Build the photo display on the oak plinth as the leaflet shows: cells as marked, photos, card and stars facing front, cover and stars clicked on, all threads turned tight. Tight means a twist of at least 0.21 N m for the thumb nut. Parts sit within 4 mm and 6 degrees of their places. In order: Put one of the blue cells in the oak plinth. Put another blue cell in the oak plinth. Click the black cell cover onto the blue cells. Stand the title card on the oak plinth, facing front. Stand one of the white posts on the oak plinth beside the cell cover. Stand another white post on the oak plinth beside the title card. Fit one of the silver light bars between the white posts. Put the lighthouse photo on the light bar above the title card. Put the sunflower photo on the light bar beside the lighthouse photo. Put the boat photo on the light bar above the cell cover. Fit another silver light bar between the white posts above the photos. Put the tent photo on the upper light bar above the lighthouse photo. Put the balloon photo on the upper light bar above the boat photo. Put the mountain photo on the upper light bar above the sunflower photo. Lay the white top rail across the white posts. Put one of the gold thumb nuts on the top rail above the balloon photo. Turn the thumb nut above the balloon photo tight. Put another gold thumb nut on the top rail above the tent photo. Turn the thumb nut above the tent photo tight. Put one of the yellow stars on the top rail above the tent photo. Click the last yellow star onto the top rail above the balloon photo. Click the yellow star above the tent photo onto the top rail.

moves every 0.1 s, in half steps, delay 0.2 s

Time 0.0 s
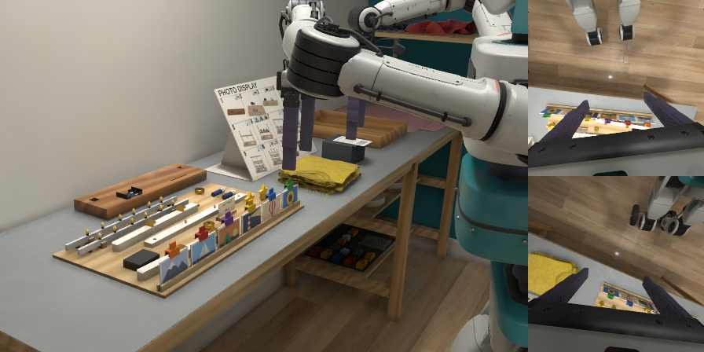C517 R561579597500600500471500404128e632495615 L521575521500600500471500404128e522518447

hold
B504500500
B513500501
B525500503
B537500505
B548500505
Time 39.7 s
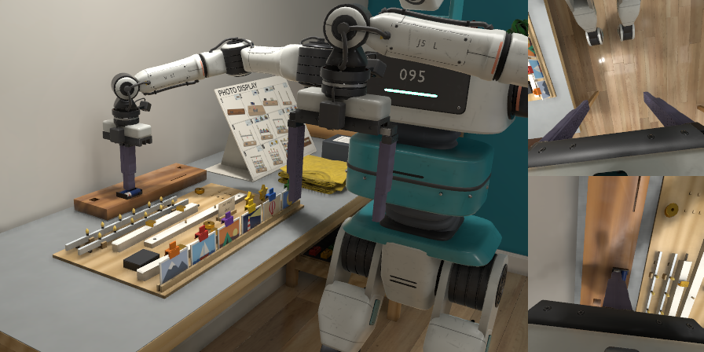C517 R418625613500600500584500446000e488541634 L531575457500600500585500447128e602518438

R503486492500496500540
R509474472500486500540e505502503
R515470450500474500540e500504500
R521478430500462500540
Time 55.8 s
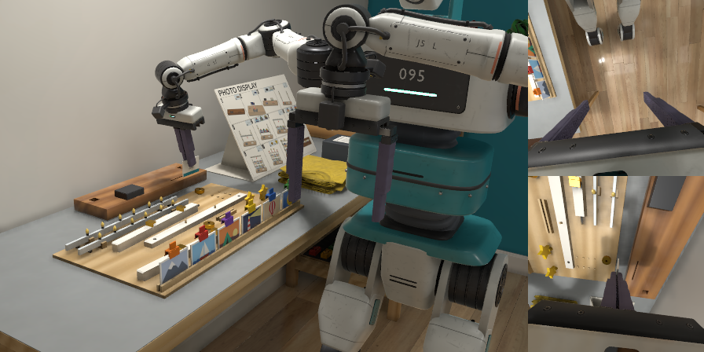C517 R453616643517596524416501554002e511529645 L531575457500600500585500447128e602518438

R479512531502500501500e488510497
R490512510e494508498
R496506502502500501500e498498499
Re500500500
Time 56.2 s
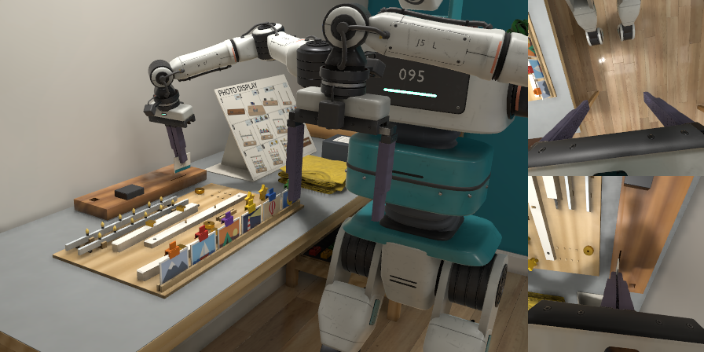C517 R448617651516596524416501554002e508531644 L530575457500600500585500447128e602518438

hold
hold
R499504497
R497508493
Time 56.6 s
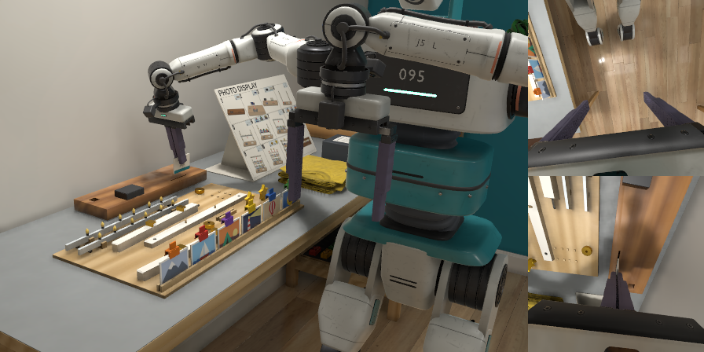C517 R447618651516596525416500554002e508531644 L530575457500600500585500447128e602518438

R492512490
R491516489
R494516491500502500500
R497516493
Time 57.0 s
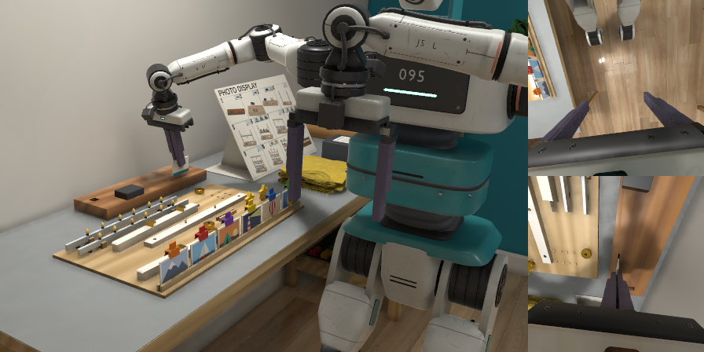C517 R446620649516595525416500554002e506532644 L530575457500600500585500447128e602518438

R498512496
R498508499
R498510499
hold
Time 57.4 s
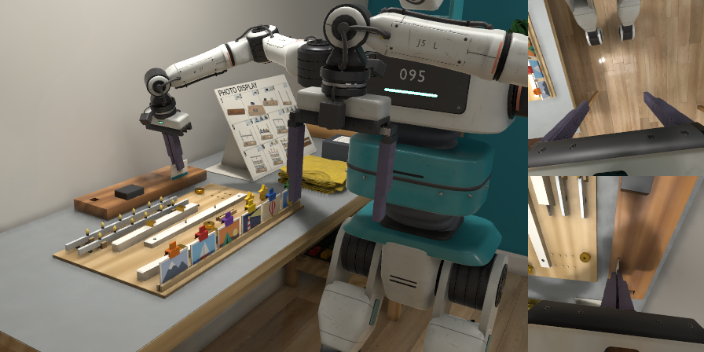C517 R446622649517595525416500555002e504532643 L531575457500600500585500447128e602518438

hold
R499502497
R499498497
R501496498
hold
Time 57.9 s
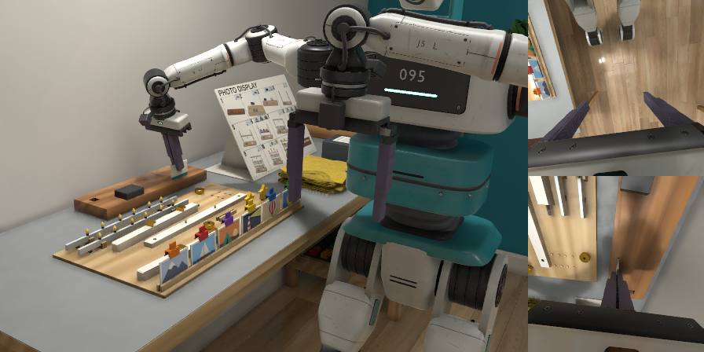C517 R446622648517595526416500555002e504532643 L530575457500600500585500447128e602518438

R500502500
R500506500
R500506500
R500508500
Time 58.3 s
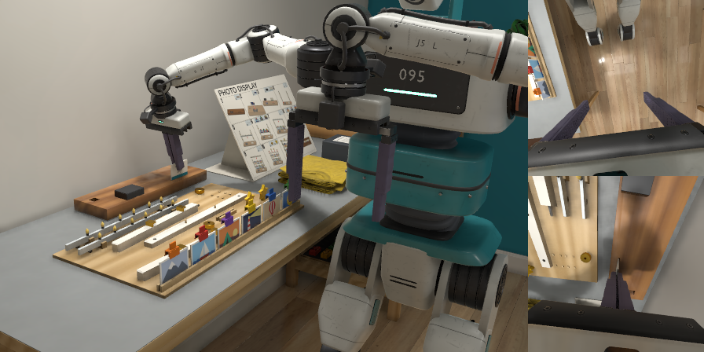C517 R446622648516595525416500555002e505532643 L531575457500600500585500447128e602518438

R500510500
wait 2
R500504500
R500498500
R499498502
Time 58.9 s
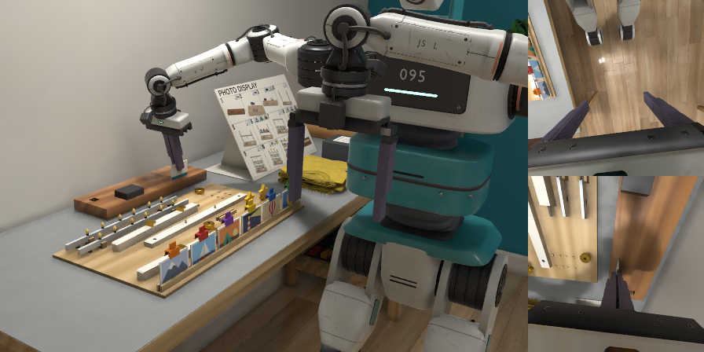C517 R446622648516595525416500555002e505532643 L531575457500600500585500447128e602518438

hold
R499502502
R497504501
R498506499
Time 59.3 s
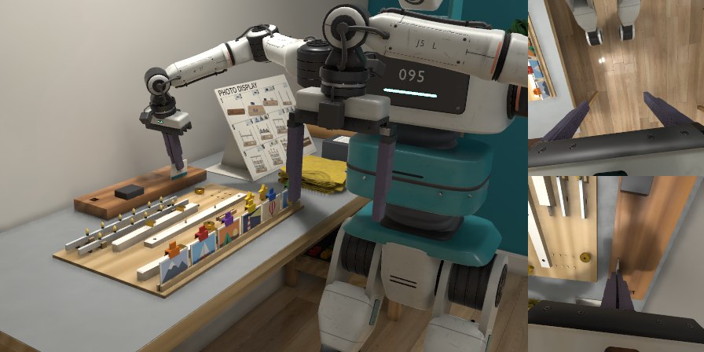C517 R446622648516595525416500555002e505532643 L531575457500600500585500447128e602518438

R500508500
hold
hold
hold
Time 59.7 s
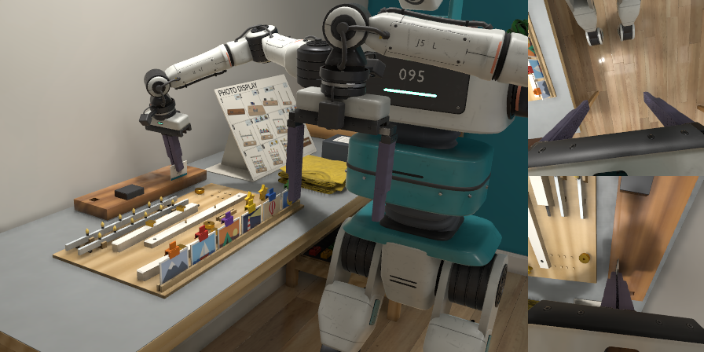C517 R446623648516595525416500555002e504532643 L530575457500600500585500447128e602518438

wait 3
R500506500
R500512500
R498510499
hold
hold
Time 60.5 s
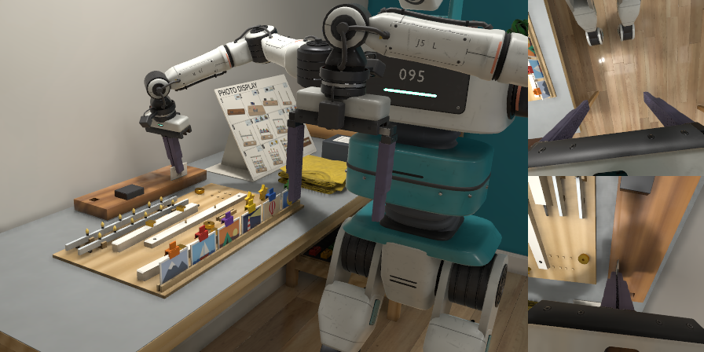C517 R446624649516595525416500555002e504533643 L530575457500600500585500447128e602518438

R500504500500500500515
hold
hold
hold
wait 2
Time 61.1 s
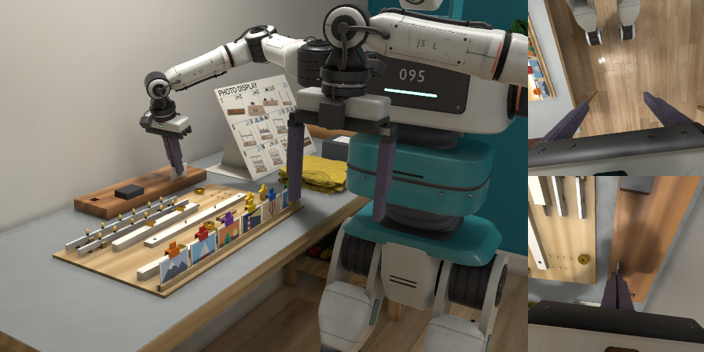C517 R446625648516595525416500555017e504533643 L531575457500600500585500447128e602518438

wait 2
R498490496
R497478491499500502517e508498503
R496462478492500504500e517498507
R498454460486500507500e525496510
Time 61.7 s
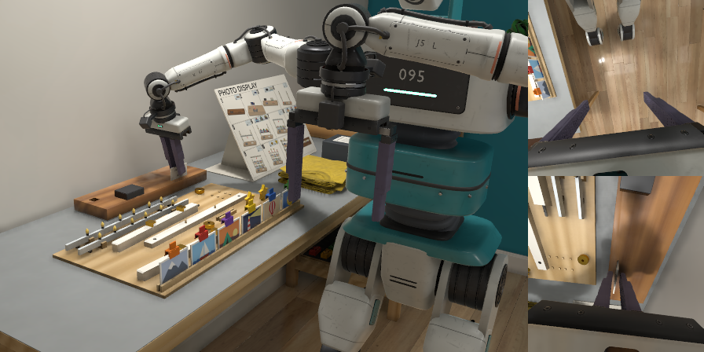C517 R445623648516596525416500555017e504532643 L530575457500600500585500447128e602518438

R502460433477498513500e543502515
R505474411467498521500e560518519
R505490400460498524500e563530518
R506504395458498522500e561544513
